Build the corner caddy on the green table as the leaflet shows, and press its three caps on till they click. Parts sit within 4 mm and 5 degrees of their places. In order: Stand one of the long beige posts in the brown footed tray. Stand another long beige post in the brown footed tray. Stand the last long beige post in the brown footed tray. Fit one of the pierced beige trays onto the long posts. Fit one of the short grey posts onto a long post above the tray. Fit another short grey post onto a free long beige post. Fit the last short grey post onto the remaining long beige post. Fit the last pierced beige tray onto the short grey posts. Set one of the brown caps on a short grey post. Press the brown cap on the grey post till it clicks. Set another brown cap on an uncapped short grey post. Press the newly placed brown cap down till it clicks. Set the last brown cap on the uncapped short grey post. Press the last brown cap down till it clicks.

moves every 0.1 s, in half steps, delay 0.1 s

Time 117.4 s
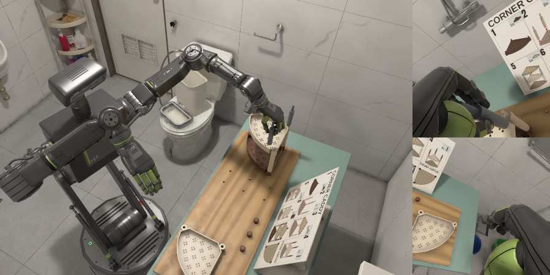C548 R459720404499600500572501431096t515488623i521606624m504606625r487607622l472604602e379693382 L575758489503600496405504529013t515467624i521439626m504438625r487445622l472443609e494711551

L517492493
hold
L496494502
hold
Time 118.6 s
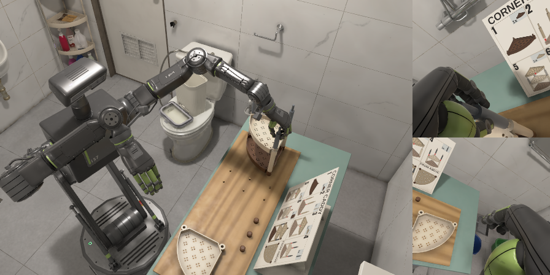C548 R459720405499600500572501431096t515488623i521606624m504606625r487607622l472604602e379692382 L580762487502600499404502528013t515467624i521439626m504438625r487445622l472443609e497711544

L496522502
L496512500
hold
hold
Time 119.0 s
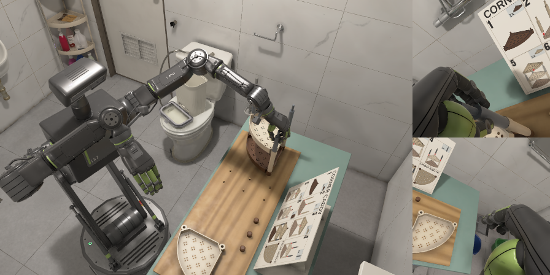C548 R459720405499600500572501431096t515488623i521606624m504606625r487607622l472604602e379692382 L580767487502600499404502528013t515467624i521439626m504438625r487445622l472443609e498712545

hold
L498496500t500495499i500504499m500502500
L498494500t501500500i500501500m500501500
L498490500t500502500i500498500m500498500r500498500l500498500
L496482500t500504500i500496500m500495500r500495500l500495500
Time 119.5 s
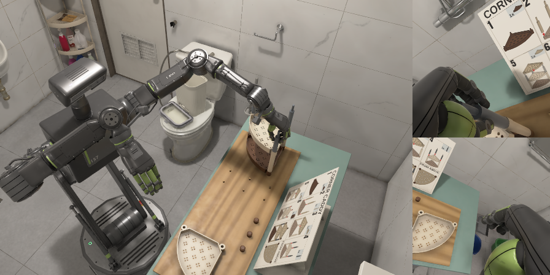C548 R459720405499600500572501431096t515488623i521606624m504606625r487607622l472604602e379692382 L580767487502600499404502528014t515468624i521439626m504438626r487445622l472443609e498712544

L496460500t500510500i500489500m500490500r500484500l500485500
L496434500t500512500i500487500m500489500r500486500l500486501
L492410501498502498500t500509500i500491500l500489501
L482400505494506498500t500504500r500493500l500492500
